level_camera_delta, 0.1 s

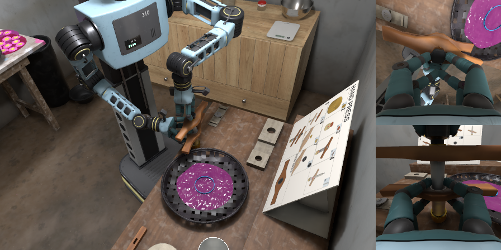R -52 858 784, 95 0 -32, -32 0 -95, 16, tips 18 -17 130, 19 15 129, -19 20 130, -19 -20 130. L -66 761 786, 1 100 0, -18 0 -98, 23, tips 19 19 130, 19 -20 131, -19 -4 126, -19 5 126. Base. Camera 1745, -6 72 69, 100 8 0

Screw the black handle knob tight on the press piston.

R500501501499499500485t500517492i500477487m500470481r500531480 L500498500500500500486t500486495i500524488m500513492r500487492 B500500500
